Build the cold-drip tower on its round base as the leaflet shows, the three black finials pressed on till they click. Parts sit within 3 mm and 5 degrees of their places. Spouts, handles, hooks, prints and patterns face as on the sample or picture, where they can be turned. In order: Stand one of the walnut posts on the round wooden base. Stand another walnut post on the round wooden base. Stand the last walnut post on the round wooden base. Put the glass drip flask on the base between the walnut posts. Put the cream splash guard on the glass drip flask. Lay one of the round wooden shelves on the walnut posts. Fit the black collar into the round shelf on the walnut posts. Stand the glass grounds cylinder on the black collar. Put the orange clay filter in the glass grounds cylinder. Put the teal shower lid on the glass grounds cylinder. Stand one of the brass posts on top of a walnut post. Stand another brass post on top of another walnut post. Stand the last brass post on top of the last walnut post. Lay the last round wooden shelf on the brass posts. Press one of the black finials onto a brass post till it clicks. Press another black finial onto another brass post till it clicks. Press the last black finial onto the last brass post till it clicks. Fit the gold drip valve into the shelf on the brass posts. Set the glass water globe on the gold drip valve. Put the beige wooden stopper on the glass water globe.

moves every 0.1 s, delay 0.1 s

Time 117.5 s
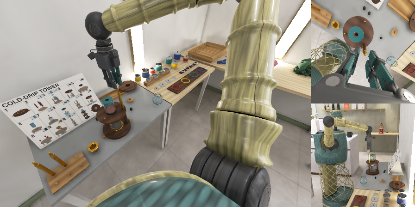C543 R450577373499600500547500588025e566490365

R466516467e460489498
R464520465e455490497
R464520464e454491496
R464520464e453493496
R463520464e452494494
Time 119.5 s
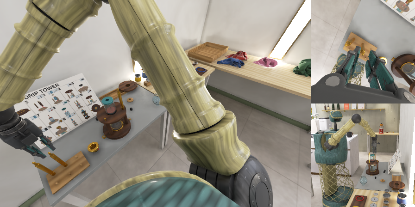C543 R385617309500600501548500588025e476489344

R499500500
R499504500
R500509500
R500518500500499500500
R500524499e489512502
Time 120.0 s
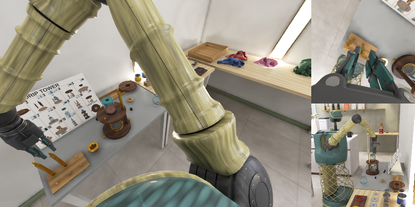C543 R384619309499600500548500588025e475490344

R500527499e488513502
R500525500e488511501
R500518500
R500510499500500501475
R500505500
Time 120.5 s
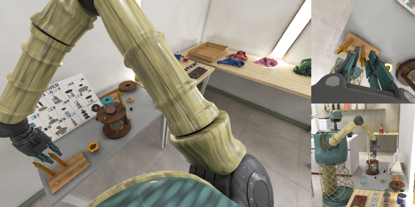C543 R384631309499600500547500588025e469495344

R501502500500500500500
hold
R500501500
hold
R500500500
R500495500
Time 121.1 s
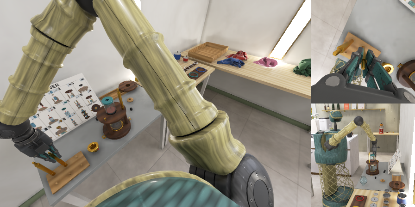C543 R384632309499600500547500588011e468496344

R500488500
R502478504
R506471510e522489507
R512467521e532489515
R518469532e538490519
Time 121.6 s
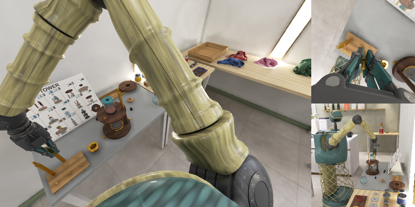C543 R386622312499600500547500588011e474492345

R521471539e542491521
R523473541e542493520
R523473542e542494518
R523474542e542496517
R522475542e541498515
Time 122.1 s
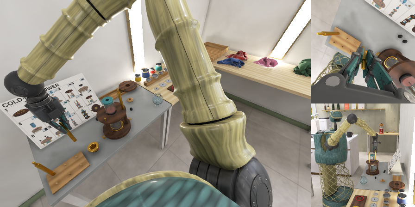C543 R397608331499600500547501588011e496487356

R522474543e540498513
R523474543e539499512
R523474542e538500511
R523476543e536502510
R523478544e535503509
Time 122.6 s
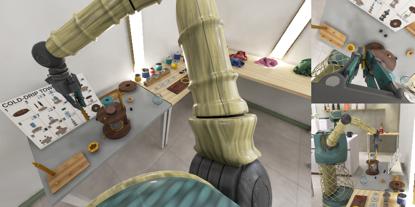C543 R410593356499600500547501588011e518487364

R523481544e533505509
R523484543e530506508
R520492538e523507508
R516501529e516508507
R509509517
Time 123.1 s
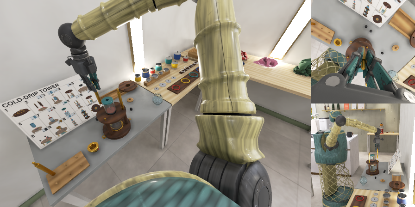C543 R422586378499600500547501588011e536490369

R503512507
R500508501
hold
hold
hold
